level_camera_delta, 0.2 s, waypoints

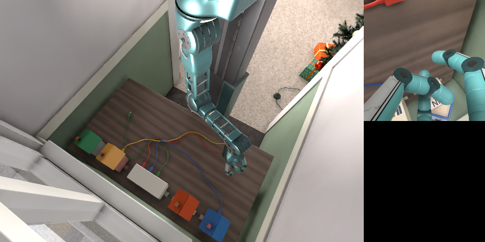R 246 1009 194, 17 86 -48, 28 -51 -81, 32, tips 0 30 107, 19 11 152, -19 11 152. Base. Camera 1083, 0 91 41, 100 1 0

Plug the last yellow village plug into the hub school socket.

R512501527501480501501t500500499i500500500m500500500 B500500500
